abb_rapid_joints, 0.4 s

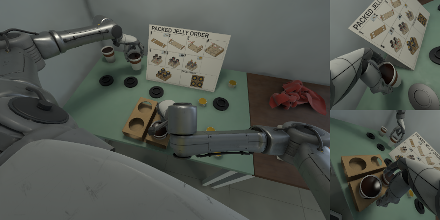R joints 59 12 -88 125 20 -88 77, 370 176 129, 0 0 -100, 71 71 0, 84, tips 10 1 134, 26 101 136, 7 100 136, -11 43 69. L joints 35 74 -43 86 87 -43 -12, 663 530 122, 0 1 -100, -91 42 0, 68, tips 12 -8 134, 25 -92 135, 7 -94 135, -11 -45 63. Torso joints 781. Base. Head 28 57. Camera 116 38 666, 48 26 -84, 47 -88 0
T_ROB_R: MoveAbsJ [59.1,12.3,-88.2,125.5,20.1,-87.9,76.9], vmax, fine, tool0;
T_ROB_R: g_MoveTo 83.6;
T_ROB_R: Set_thumb [10.4,0.9,134.0];
T_ROB_R: Set_index [26.0,100.8,135.6];
T_ROB_R: Set_middle [6.9,100.5,135.6];
T_ROB_R: Set_ring [-10.6,43.4,69.3];
T_ROB_L: MoveAbsJ [34.9,74.3,-43.4,86.4,86.8,-43.3,-12.0], vmax, fine, tool0;
T_ROB_L: g_MoveTo 68.1;
T_ROB_L: Set_thumb [11.7,-8.5,134.1];
T_ROB_L: Set_index [25.3,-92.0,135.4];
T_ROB_L: Set_middle [6.8,-93.6,135.3];
T_ROB_L: Set_ring [-10.6,-44.7,62.6];
Set_torso [781.5];
Set_base [0.0,0.0,0.0];
Set_head [28.3,57.0];

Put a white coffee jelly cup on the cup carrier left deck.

T_ROB_R: MoveAbsJ [59.5,24.1,-84.3,122.9,24.5,-75.7,69.0], vmax, fine, tool0;
T_ROB_R: g_MoveTo 79.7;
T_ROB_R: Set_thumb [10.4,1.9,134.0];
T_ROB_R: Set_index [25.0,98.7,135.6];
T_ROB_R: Set_middle [6.9,98.4,134.6];
T_ROB_R: Set_ring [-10.6,43.2,71.9];
T_ROB_L: MoveAbsJ [31.6,79.4,-40.9,96.4,98.9,-46.2,-28.6], vmax, fine, tool0;
T_ROB_L: g_MoveTo 53.4;
T_ROB_L: Set_thumb [12.4,-17.7,133.9];
T_ROB_L: Set_index [24.7,-88.2,135.4];
T_ROB_L: Set_middle [6.9,-89.0,135.4];
T_ROB_L: Set_ring [-11.6,-46.3,60.3];
Set_base [0.1,0.3,0.0];
